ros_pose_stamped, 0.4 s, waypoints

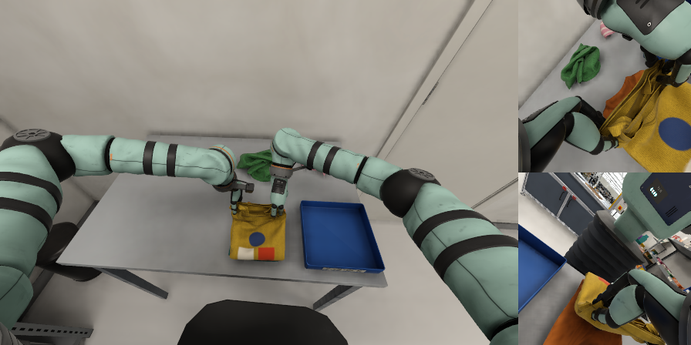R 406 -24 118, -8 0 -100, -97 22 8, 1, tips 11 26 105, 19 37 104, 4 41 106. L 412 102 118, -43 -2 -90, -90 10 43, 2, tips 12 -25 105, 19 -39 105, 7 -40 106. Base. Camera 111 7 628, 66 6 -75, 8 -100 -1
right_pose: {position: {x: 0.4061, y: -0.0237, z: 0.1178}, orientation: {x: 0.625, y: -0.779, z: -0.025, w: 0.034}}
right_gripper: {position: 0.0013}
right_thumb: {thumb_x: 0.0106, thumb_y: 0.0255, thumb_z: 0.1047}
right_index: {index_x: 0.0194, index_y: 0.0375, index_z: 0.1039}
right_middle: {middle_x: 0.0040, middle_y: 0.0415, middle_z: 0.1056}
left_pose: {position: {x: 0.4121, y: 0.1023, z: 0.1181}, orientation: {x: 0.657, y: -0.721, z: -0.142, w: 0.169}}
left_gripper: {position: 0.0018}
left_thumb: {thumb_x: 0.0116, thumb_y: -0.0252, thumb_z: 0.1052}
left_index: {index_x: 0.0191, index_y: -0.0394, index_z: 0.1046}
left_middle: {middle_x: 0.0067, middle_y: -0.0398, middle_z: 0.1064}
base: {forward: 0.0000, left: 0.0000, turn_left: 0.000}

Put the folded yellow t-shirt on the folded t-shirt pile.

right_pose: {position: {x: 0.4265, y: -0.0230, z: 0.0804}, orientation: {x: 0.638, y: -0.767, z: -0.042, w: 0.058}}
right_gripper: {position: 0.0000}
right_thumb: {thumb_x: 0.0142, thumb_y: 0.0459, thumb_z: 0.0977}
right_index: {index_x: 0.0158, index_y: 0.0284, index_z: 0.1003}
right_middle: {middle_x: 0.0041, middle_y: 0.0346, middle_z: 0.1019}
left_pose: {position: {x: 0.4313, y: 0.1026, z: 0.0806}, orientation: {x: 0.654, y: -0.718, z: -0.154, w: 0.184}}
left_gripper: {position: 0.0000}
left_thumb: {thumb_x: 0.0141, thumb_y: -0.0459, thumb_z: 0.0980}
left_index: {index_x: 0.0157, index_y: -0.0276, index_z: 0.0989}
left_middle: {middle_x: 0.0040, middle_y: -0.0330, middle_z: 0.1021}
base: {forward: -0.0001, left: 0.0000, turn_left: 0.000}
